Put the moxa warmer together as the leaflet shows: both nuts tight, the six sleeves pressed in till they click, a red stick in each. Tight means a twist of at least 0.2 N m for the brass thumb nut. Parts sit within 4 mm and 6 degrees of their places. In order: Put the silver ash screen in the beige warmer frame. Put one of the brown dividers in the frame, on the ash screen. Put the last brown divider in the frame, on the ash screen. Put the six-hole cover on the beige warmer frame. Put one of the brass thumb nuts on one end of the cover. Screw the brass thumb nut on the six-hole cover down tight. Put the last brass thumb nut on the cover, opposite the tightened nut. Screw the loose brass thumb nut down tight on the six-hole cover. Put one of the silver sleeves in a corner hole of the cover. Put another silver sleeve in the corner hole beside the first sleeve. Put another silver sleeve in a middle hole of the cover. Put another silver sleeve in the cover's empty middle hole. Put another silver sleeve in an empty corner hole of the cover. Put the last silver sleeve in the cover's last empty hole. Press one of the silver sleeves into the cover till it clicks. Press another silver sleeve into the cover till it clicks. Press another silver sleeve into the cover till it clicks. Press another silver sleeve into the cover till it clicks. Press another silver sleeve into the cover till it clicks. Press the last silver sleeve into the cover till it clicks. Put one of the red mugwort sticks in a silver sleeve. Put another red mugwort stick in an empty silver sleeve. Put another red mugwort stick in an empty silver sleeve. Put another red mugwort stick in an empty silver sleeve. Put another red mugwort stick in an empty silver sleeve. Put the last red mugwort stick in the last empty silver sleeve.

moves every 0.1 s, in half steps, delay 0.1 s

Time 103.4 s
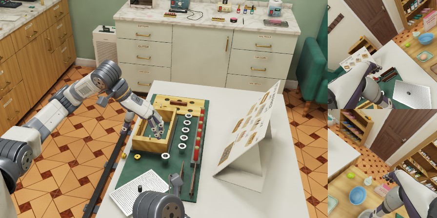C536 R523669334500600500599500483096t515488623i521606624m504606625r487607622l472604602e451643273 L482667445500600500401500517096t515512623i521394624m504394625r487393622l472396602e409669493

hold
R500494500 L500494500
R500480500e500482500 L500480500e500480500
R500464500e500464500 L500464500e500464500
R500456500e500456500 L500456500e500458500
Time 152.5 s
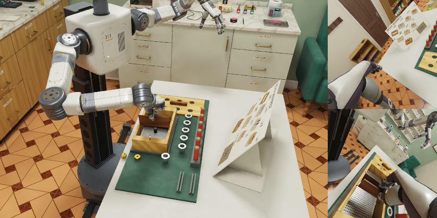C536 R490706518514599506525491596000t515539624i524554626m506554625r490543556l478542551e401668487 L563657645500600500422500562096t515512623i521394624m504394625r487393622l472396602e522659722

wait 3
R500500500500498500500
R498502499
R499506502502498501500
R501510503
R501510503500498500500
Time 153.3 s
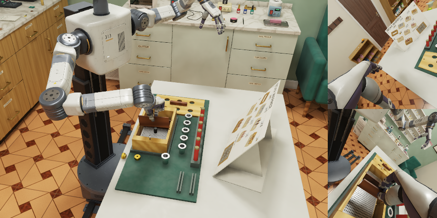C536 R490706518513599506524491597000t515539624i524554626m506554625r490543556l478542551e402669488 L563657645500600500422500562096t515512623i521394624m504394625r487393622l472396602e522659722

R501508503500496500500
R498506503
R496506502500498500500
R499506502501496503500
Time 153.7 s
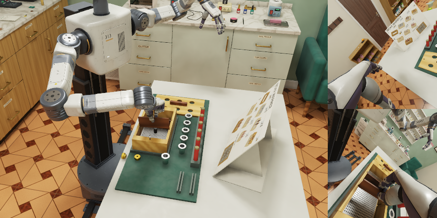C536 R490708518513599507522491597000t515539624i524554626m506554625r490543556l478542551e402670488 L563657645500600500422500562096t515512623i521394624m504394625r487393622l472396602e522659722

R504508501500494507500
R509512501502496511500
R510512499502500511500
R506506499502502508500
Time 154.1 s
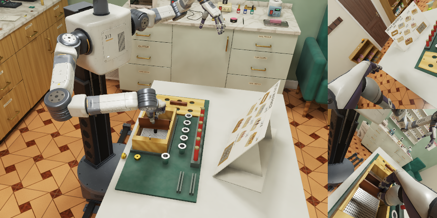C536 R491711519506599508520491598000t515539624i524554626m506554625r490543556l478542551e407671489 L563657645500600500422500562096t515512623i521394624m504394625r487393622l472396602e522659722

R501502498
hold
hold
hold
R500518500
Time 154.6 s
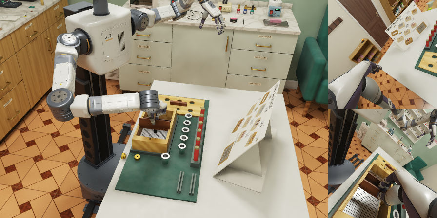C536 R491711518504600508521491597000t515539624i524554626m506554625r490543556l478542551e407671489 L563657645500600500422500562096t515512623i521394624m504394625r487393622l472396602e522659722

R500536500
R500542500e501510503
R500542500
R500532500
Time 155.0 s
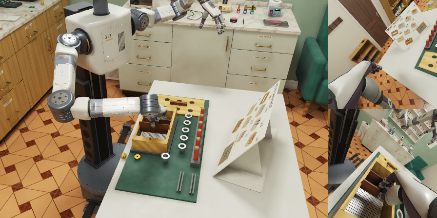C536 R491718518504600508521491597000t515539624i524554626m506554625r490543556l478542551e407673489 L563656645500600500422500562096t515512623i521394624m504394625r487393622l472396602e522659722

R500524500
hold
R500504500
hold
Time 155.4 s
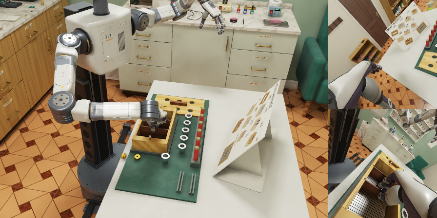C536 R491722518504600509521491597000t515539624i524554626m506554625r490543556l478542551e407674490 L563657645500600500422500562096t515512623i521394624m504394625r487393622l472396602e522659722

hold
R500500500t501505499i500497499m500498499
Rt500499500i500499500m500499500
R500498500t500498500i500502500m500502500
R500494500t500496500i500504500m500504500
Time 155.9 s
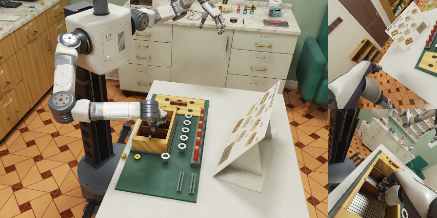C536 R491722518504600508521491597002t515537625i524554626m506555625r490543556l478542551e407674490 L563657645500600500422500562096t515512623i521394624m504394625r487393622l472396602e522659722

R500472500t500490500i499513500m500511500r500499502l500499501
R502450504t500488500i500514500m500512501r500500504l501497503
R512450525t500491500i500510500r500499505l501498505
R523466552t500496500m500504500r500497505
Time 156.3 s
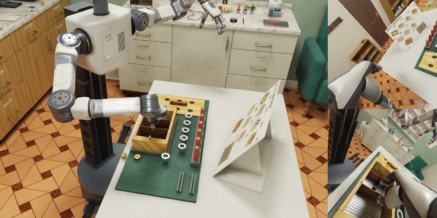C536 R492714520505600508521491597025t515527624i524568626m506567626r490543560l478539554e408672489 L563656645500600500422500562096t515512623i521394624m504394625r487393622l472396602e522659722

R535484577497498501500r500497504e542494506
R544496589496498502500r500498503l500501503e557496512
R546502593496500502500r500500502e565502517
R545502595496500502500r500500502e565506522
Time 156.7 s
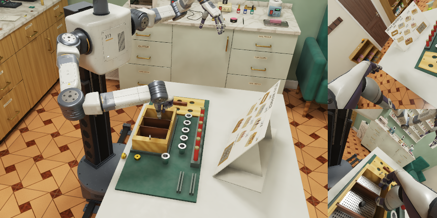C536 R501712538503600506520494598027t515526625i524568626m506568625r490540564l478540557e420671492 L563657645500600500422500562096t515512623i521394624m504394625r487393622l472396602e522659722

R543504597l500500501e570502525
R545506595497500501500r500500502
R543510594496500502500l500499501
R543510594496498502500
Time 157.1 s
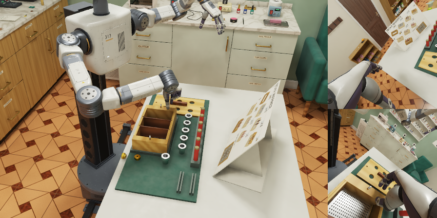C536 R510713559501600503520497598027t515526625i524568626m506568625r490540566l478540559e435672498 L563657645500600500422500562096t515512623i521394624m504394625r487393622l472396602e522658722

R543518594497498501500
R541522590497500501500l501500501
R536532579497500501500e555508547
R529536561
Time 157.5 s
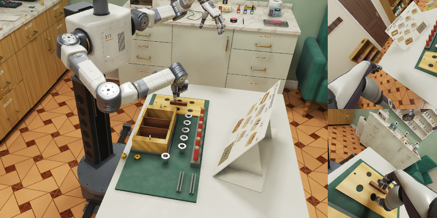C536 R518717576500600501519499598027t515526625i524568626m506568625r490540566l479539559e447674507 L563657645500600500422500562096t515512623i521394624m504394625r487393622l472396602e522658723

R518536538498500499500
R506530516
R499520504
R500512500
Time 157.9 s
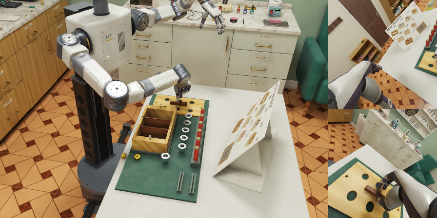C536 R521725583500600500519500598027t515526625i524568626m506568625r490540567l479539560e453677513 L563657645500600500422500562096t515512623i521394624m504394625r487393622l472396602e522659722

hold
R502502501
hold
hold
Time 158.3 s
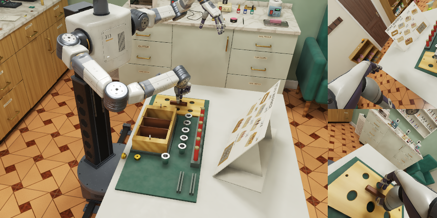C536 R521726584500600500519500598027t515526625i524568626m506568625r490540567l479539560e453677513 L563657645500600500422500562096t515512623i521394624m504394625r487393622l472396602e522659722

R500512500
R500524500
R500528500
R500522500
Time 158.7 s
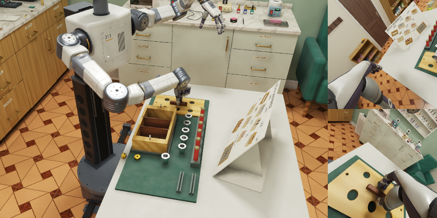C536 R521730583500600500519500598027t515526625i524568626m506568625r490540567l479539560e453680514 L563657645500600500422500562096t515512623i521394624m504394625r487393622l472396602e522659722

R500512500
hold
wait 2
Rt500506500i500493500m500495500
hold
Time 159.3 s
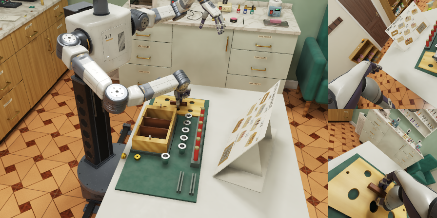C536 R521731583500600500519500598027t515526625i524568626m506568625r490540567l479539560e453680514 L563657645500600500422500562096t515512623i521394624m504394625r487393622l472396602e522659722

Ri500493500m500495500
Rt500505500i500493499m500495500
Rt500505500i500493500m500495500
Rt500505500i500494500m500495500
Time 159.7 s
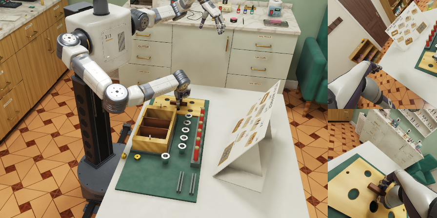C536 R521731583500600500519500598013t515532625i524560626m506561625r490540567l479539560e453680514 L563657645500600500422500562096t515512623i521394624m504394625r487393622l472396602e522659722

Rt500500499i499499500m500495500
Rt500506498i499495498m500498499r500500499
Rt501513496i498492497m500496498r500500497l500500498
Rt502519494i498490496m500494496
R501484498500504500500t502519493i498490496m500493496r500500497l501500497
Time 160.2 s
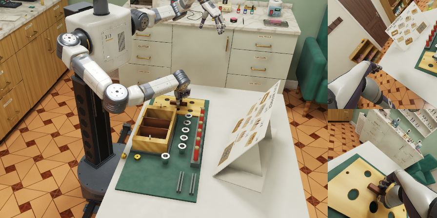C536 R522731584500600500519500598010t515533625i524558626m506559626r490540566l479539559e453680514 L563657645500600500422500562096t515512623i521394624m504394625r487393622l472396602e522659723

R500456500500506500500t502519494i498489496m499492496r500500497l501500497
R496430495500514500500t502518494r500500497e496460478
R491418484500526500500r500500497l500500498e483450464
R486422474500534500500r500500497l500500498
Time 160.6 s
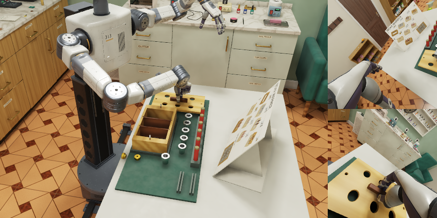C536 R521721582500600500527500596009t515534624i524558626m506559625r490540561l479539556e451673510 L563657645500600500422500562096t515512623i521394624m504394625r487393622l472396602e522659722

R483436467500538500500
R481448461500538500500r500501497l500501498
R479458457500536500500
R479466457500536500500
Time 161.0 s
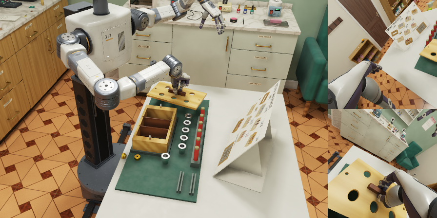C536 R517708575500600500552500585009t515534624i524558626m506559625r491540558l479540553e442666501 L563657645500600500422500563096t515512623i521394624m504394625r487393622l472396602e522659722

R477472456500536500500r499501499l500501498
R477476456500536500500
R478480454500538500500e452476470
R478484454502538501500r500501499l500501499
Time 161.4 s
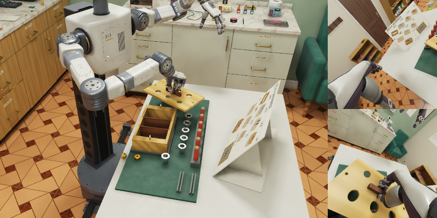C536 R512702565500600500574500568009t515534624i524558626m506559625r490541557l478541551e432662494 L563657645500600500422500563096t515512623i521394624m504394625r487393622l472396602e522659722

R475486454502536501500
R475488454500536500500
R476490453499536502500r500502499
R476492453499536502500
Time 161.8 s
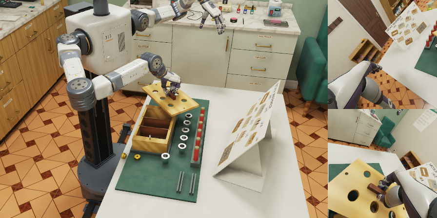C536 R507700555500600500589500545009t515534624i524558626m506559625r490542556l478542551e422660490 L563657645500600500422500562096t515512623i521394624m504394625r487393622l472396602e522659723

R476494453500536500500
R476494450500536500500
R474496446499536502500
R472498445499536502500
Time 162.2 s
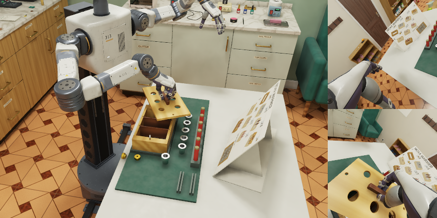C536 R502699544500600500598500519009t515534624i524558626m506559625r490543555l478542550e412659487 L563657645500600500422500562096t515512623i521394624m504394625r487393622l472396602e522659723

R470500441500538500500
R470506441498536499500e447496493
R470516444500532500500e450498495
R477524456499524502500
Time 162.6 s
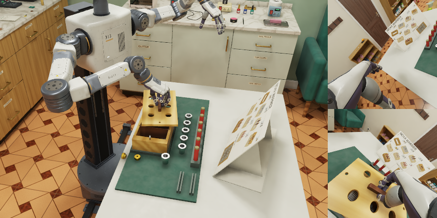C536 R496699533500600500600500494009t515534624i524558626m506559625r490543555l478542550e404659486 L563657645500600500422500562096t515512623i521394624m504394625r487393622l472396602e522659722

R488528475499514502500
R497522491500508500500
R499516497
R500508500
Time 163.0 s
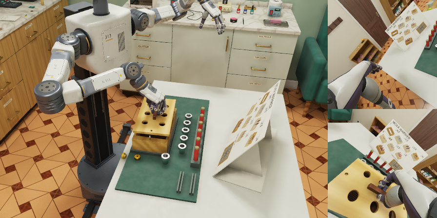C536 R493705527500600500598500481009t515534624i524558626m506559625r490543555l478542550e398661486 L563657645500600500422500562096t515512623i521394624m504394625r487393622l472396602e522659722

hold
hold
hold
R499502502498504499500
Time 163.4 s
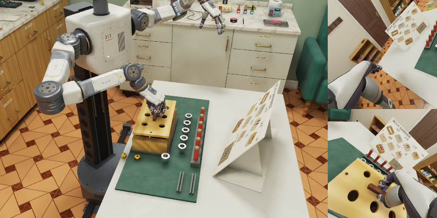C536 R493706526500600500598500481009t515534624i524558626m506559625r490543555l478542550e398661486 L563657645500600500422500562096t515512623i521394624m504394625r487393622l472396602e522659722

R499508502498508499500
R499522502
R499532502
R500532500
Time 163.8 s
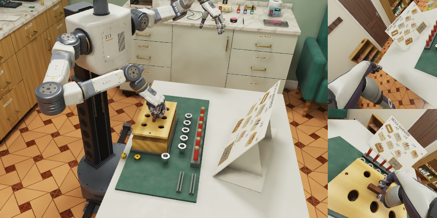C536 R493708527500600499598499478009t515534624i524558626m506559625r490543555l478542550e399663486 L563657645500600500422500562096t515512623i521394624m504394625r487393622l472396602e522659722

R500526500
hold
R499502502
hold
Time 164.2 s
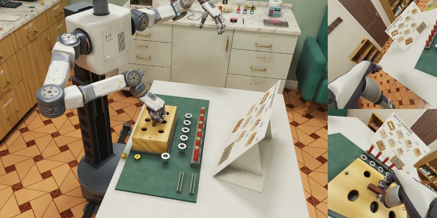C536 R493714527501600499598499478009t515534624i524558626m506559625r490543555l478542550e398665487 L563657645500600500422500562096t515512623i521394624m504394625r487393622l472396602e522659722

hold
Rt502509497i499494498m500496498
Rt501500500i500499500m500499500
R500500500t500498500i500502500m500502500
R500496500t500496500i500504500m500504500
R500472500t500490500i501512499m500511500r500499502l500499501
R498448496t500486500i499517499m500515500r500496504l501497503
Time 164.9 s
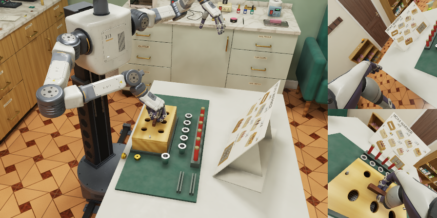C536 R493711527500600500598499478018t515530625i525563626m506563625r490543556l478542551e399664487 L563657645500600500422500562096t515512623i521394624m504394625r487393622l472396602e522659722

R488438475500496500500t500490500i499512499m500511500r500499505l500498504e473462494
R478444454500492500500m500505500r500499503l501498506e452462497
R468464430500488500500r500500506e431474502
R460488416500486500500i500499500l501500504e416486506
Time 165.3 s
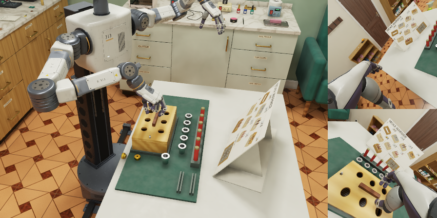C536 R489700518500600499599499483040t514520624i524574625m506574625r490541561l479539557e389658486 L563657646500600500422500562096t515512623i521394624m504394625r487393622l472396602e522659722

R458506409500486500500r500499505l500500502e420492511
R458520412500486500500r500500502l500500502e431494514
R462536417502484501500
R465550423502484501500
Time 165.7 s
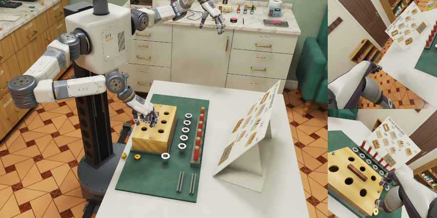C536 R480704499500600500600500495039t514519624i524574625m506574625r490540566l479539559e374656489 L563657645500600500422500563096t515512623i521394624m504394625r487393622l472396602e522659722

R470564437500486500500
R476578450500488500500
R483580467500490500500
R492572483497492501500
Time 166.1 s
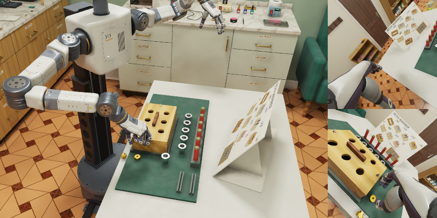C536 R475718488500600501600500503039t514519624i524574625m506574625r490540566l479539559e370659490 L563657645500600500422500562096t515512623i521394624m504394625r487393622l472396602e522659722

R497554493497494501500
R498536499
R500520500
R500512500
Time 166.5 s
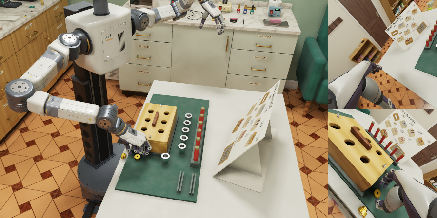C536 R474728487500600500600500507039t514519624i524574625m506574625r490540566l479539559e371662490 L563657645500600500422500562096t515512623i521394624m504394625r487393622l472396602e522659722

hold
hold
hold
R500510500501498498500
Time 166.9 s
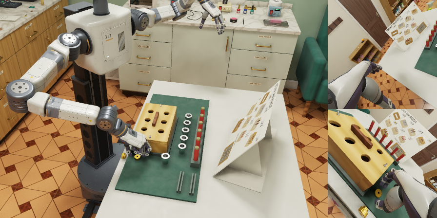C536 R474729487500600500600500506039t514519624i524574625m506574625r490540566l479539559e371663490 L563657645500600500422500562096t515512623i521394624m504394625r487393622l472396602e522659722

R500520500
R500524500
R500518500
R500510500
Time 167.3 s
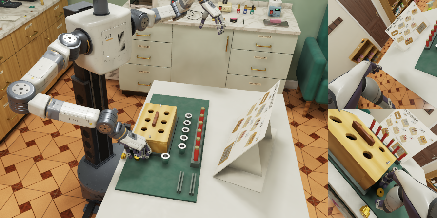C536 R474733487501600500600499507039t514519624i524574625m506574625r490540566l479539559e371664490 L563657645500600500422500562096t515512623i521394624m504394625r487393622l472396602e522659722

hold
hold
Rt501506500i500495500m500494500
Rt501512500i500489500m500488500
Ri500489500
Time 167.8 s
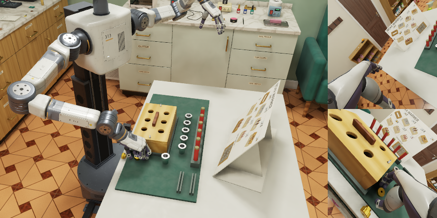C536 R474734487501600500600499507030t515524625i524569625m506569625r490540566l479539559e371664490 L563657645500600500422500562096t515512623i521394624m504394625r487393622l472396602e522659722

Rt500504499i500499500m500498499
Rt500509497i499497499m500497498r500500498l500500498
Rt501516495i499494498m500494497r500500497l501500497
R500496500i499492498
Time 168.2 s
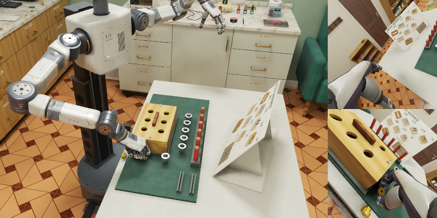C536 R474734487501600500600499507019t515531623i524566625m506565625r490540564l479539558e371664490 L563657645500600500422500562096t515512623i521394624m504394625r487393622l472396602e522659722

R500472500m500493497r500500497l501501497
R502444501t501514496i499491498m500492498r500500497
R503420507500498500500l500500498e494472498
R506410513500496500500r500500497l500500498e497472498
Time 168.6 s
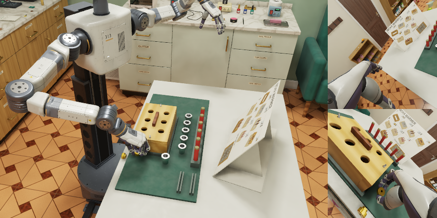C536 R474723487501600500600499508018t515531624i524565625m506564625r490540561l479540555e370661490 L563657645500600500422500562096t515512623i521394624m504394625r487393622l472396602e522659722

R512410532500494500500e502478497
R519424554502492501500t502515496r500501497l500501498e516484494
R526448573501492503500e526490491
R531468586500490500500e538496490
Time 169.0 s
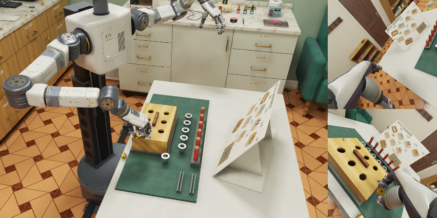C536 R478707498500600500599500513018t515531624i524565625m506564625r491541558l479540553e373657489 L563657645500600500422500562096t515512623i521394624m504394625r487393622l472396602e522659722

R532488592500490500500r499501498l500501499
R533496594500490500500
R533500597500488500500
R533500594500488500500
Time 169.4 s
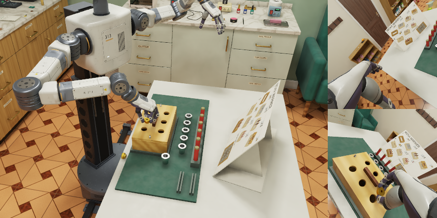C536 R485706518500600500598500521018t515531624i524565625m506564625r490542556l478541552e383658487 L563657645500600500422500562096t515512623i521394624m504394625r487393622l472396602e522659722

R535500596500490500500r500502499l500501499
R535500596500490500500
R535500596500490500500e584506501
R533500594501490498500e585504506
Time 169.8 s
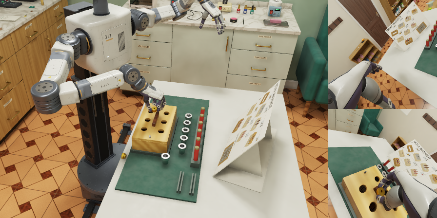C536 R493706539500600500596500528018t515531624i524565625m506564625r490543555l478542551e400661486 L563657645500600500422500562096t515512623i521394624m504394625r487393622l472396602e522659722

R530498585501494498500
R524502572500496500500
R515510546500496500500
R508516524
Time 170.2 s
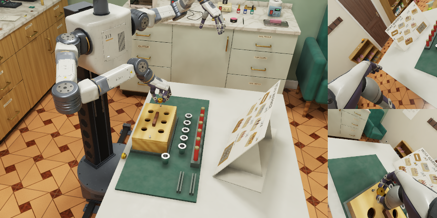C536 R498706554500600499595500532018t516531624i524565625m506564625r490543555l478542551e415663488 L563657646500600500422500562096t515512623i521394624m504394625r487393622l472396602e522659722

R503512509
R502508504
hold
hold
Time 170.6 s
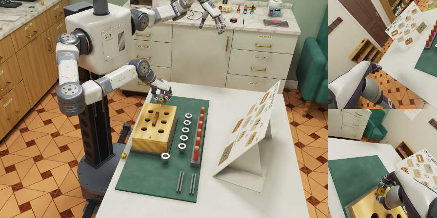C536 R498709555500600500595500532018t516531624i524565625m506564625r490543555l478542551e416664489 L563657645500600500422500563096t515512623i521394624m504394625r487393622l472396602e522659722

hold
R498504499508500503500
R498510496512500503500
R499514494511500502500
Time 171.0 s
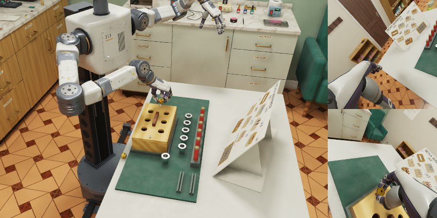C536 R498710555499600504595500532018t516531624i524565625m506564625r490543555l478542551e415665489 L563657645500600500422500562096t515512623i521394624m504394625r487393622l472396602e522659722

R499516497
R500516500
R499514502
hold
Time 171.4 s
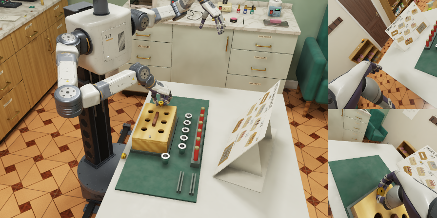C536 R498713555499600507595499532018t515531624i524565625m506564625r490543555l478542551e413667489 L563657645500600500422500562096t515512623i521394624m504394625r487393622l472396602e522659722

hold
R499504502493512500500
R499506502487522498500
R499504502489524498500
